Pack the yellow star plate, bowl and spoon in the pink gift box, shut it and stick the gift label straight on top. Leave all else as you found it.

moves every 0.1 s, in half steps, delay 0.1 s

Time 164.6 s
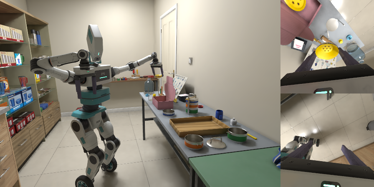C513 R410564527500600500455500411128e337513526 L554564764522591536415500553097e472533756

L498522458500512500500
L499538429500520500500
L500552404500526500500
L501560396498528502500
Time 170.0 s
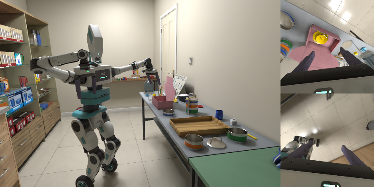C513 R410564526500600500454500411128e337513526 L539577697531591529432500573111e484532744

B530499480
L502500498 B538499474
B544499470
B550499466
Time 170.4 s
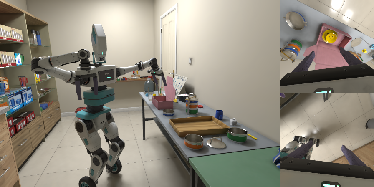C513 R414564517500600500448500415128e341513523 L554577679533591527437500578111e500532731

R500500500 B555498463
L500500498 B560498459
B564497456
R500502498 B567497454
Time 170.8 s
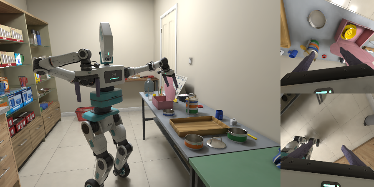C513 R420564502500600500438500421128e347514516 L578577646536591523446500584111e529532705

B568497453
B570497453
L500500500 B571497452
B570497452
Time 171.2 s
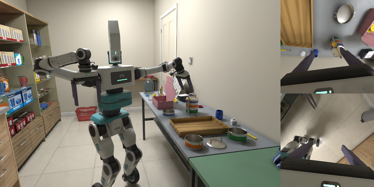C513 R424564483500600500428500431128e354514507 L601577602539591517459500591111e561532668

B568497453
B567497455
B564497457
B560497459
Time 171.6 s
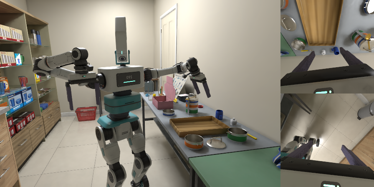C513 R425565463500600500419500442128e359514497 L618578556541591512472500596111e588532627

B555498462
B550499466
B544499470
L500500502 B537499474
